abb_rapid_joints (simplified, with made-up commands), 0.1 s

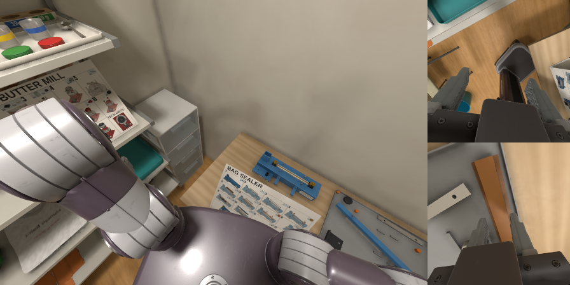R joints 103 71 18 57 0 35 20, -49 -670 58, 0 0 -100, -84 55 0, 37. L joints 63 -15 24 121 0 49 -35, 170 410 391, 0 1 -100, 48 -88 0, 94. Torso joints 799. Base. Camera 12 15 907, 59 14 -80, 22 -97 0
T_ROB_R: MoveAbsJ [102.9,70.6,17.5,57.1,0.4,34.7,20.1], v10, fine, tool0;
T_ROB_R: g_MoveTo 37.0;
T_ROB_L: MoveAbsJ [63.5,-14.7,24.4,121.4,0.0,48.5,-34.9], v10, fine, tool0;
T_ROB_L: g_MoveTo 94.0;
Set_torso [798.8];
Set_base [0.0,0.0,0.0];

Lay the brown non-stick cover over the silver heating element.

T_ROB_R: MoveAbsJ [102.9,71.4,17.4,56.6,0.4,34.7,18.1], v40, fine, tool0;
T_ROB_L: MoveAbsJ [63.4,-14.9,24.4,121.5,0.0,48.5,-34.8], v10, fine, tool0;
